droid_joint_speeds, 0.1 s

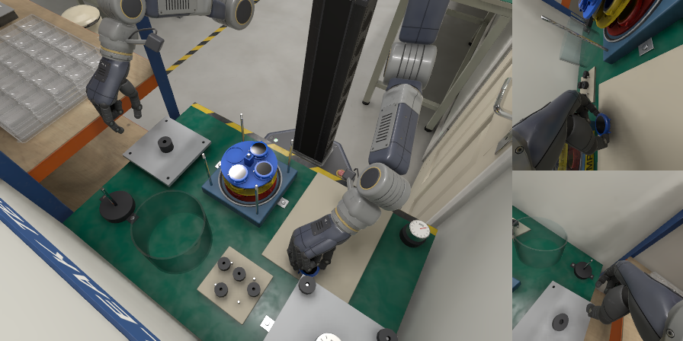R joints -7 22 15 89 3 -75 -6, 560 -204 173, 0 9 -100, 100 -1 0, 22, tips 15 21 124, 15 72 126, 6 43 74, -10 41 66, -22 39 59. L joints 32 20 -21 62 42 -49 -94, 569 282 26, 36 25 -90, -57 82 0, 25, tips 15 -19 124, 15 -74 125, 7 -43 70, -10 -40 62, -21 -39 56. Torso joints 719. Base. Camera 783 305 691, -44 -32 -84, -56 83 -2

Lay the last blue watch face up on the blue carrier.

[0.00, 0.00, 0.00, 0.01, 0.00, 0.00, 0.00, 0.77, 0.000, 0.000, 0.000, 0.000, 0.000, 0.000, 0.000, 0.000, 0.000, 0.000, 0.000, 0.000, 0.000, 0.000, 0.000, -0.04, -0.17, -0.01, 0.69, -0.47, -0.29, 0.70, 0.90, 0.000, 0.000, 0.000, 0.000, 0.000, 0.000, 0.000, 0.000, -0.018, 0.001, 0.001, -0.017, -0.006, 0.000, -0.016, 0.000, 0.000, 0.000, 0.00]
